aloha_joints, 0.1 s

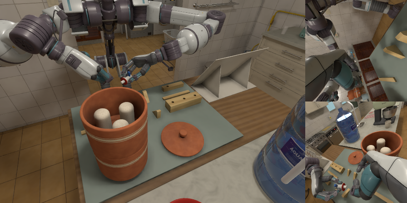R joints 100 56 -60 108 110 -70 46, 643 -113 316, -50 56 -66, 86 41 -31, 15, tips 24 34 133, 26 83 135, 9 55 93. L joints 108 60 -93 126 -35 34 34, 549 -2 214, 49 -78 -40, 85 53 1, 11, tips 22 -40 153, 30 -71 154, 6 -73 155. Torso joints 461. Base. Camera 1247 -149 656, -71 28 -64, 35 94 2
[1.889, 1.051, -1.626, 2.193, -0.610, 0.590, 0.598, 0.10, 0.022, -0.040, 0.153, 0.030, -0.071, 0.154, 0.006, -0.073, 0.155, 1.742, 0.978, -1.051, 1.877, 1.915, -1.227, 0.800, 0.12, 0.024, 0.034, 0.133, 0.026, 0.083, 0.135, 0.009, 0.055, 0.093, 0.461, 0.000, 0.000, 0.000]

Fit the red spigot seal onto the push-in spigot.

[1.956, 1.015, -1.762, 2.244, -0.763, 0.336, 0.751, 0.00, 0.025, -0.070, 0.141, 0.029, -0.053, 0.146, 0.006, -0.060, 0.148, 1.803, 0.950, -1.062, 1.833, 1.860, -1.284, 0.677, 0.13, 0.024, 0.033, 0.133, 0.025, 0.083, 0.135, 0.009, 0.055, 0.093, 0.462, 0.000, 0.000, 0.000]
